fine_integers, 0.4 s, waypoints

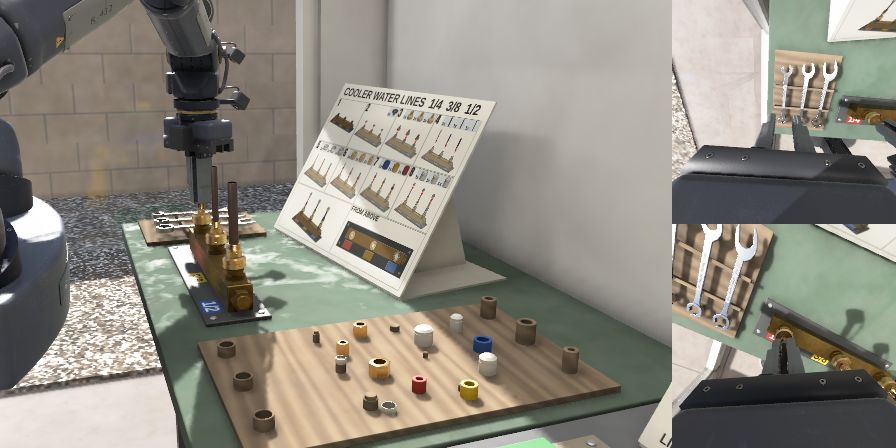R 380 275 883, 0 0 -100, 54 -84 0, 8. L 409 492 950, 0 0 -100, 0 -100 0, 24. Base. Camera 195 -843 1131, 34 91 -26, 94 -35 1
38034,27512,88341,30149,8778,-13,801,40862,49214,95022,31391,-16,-66,2371,0,0,0

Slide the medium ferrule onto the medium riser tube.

38089,27515,88256,30120,8810,-16,2101,40871,49161,95048,31417,-4,-10,2371,-9,22,-1
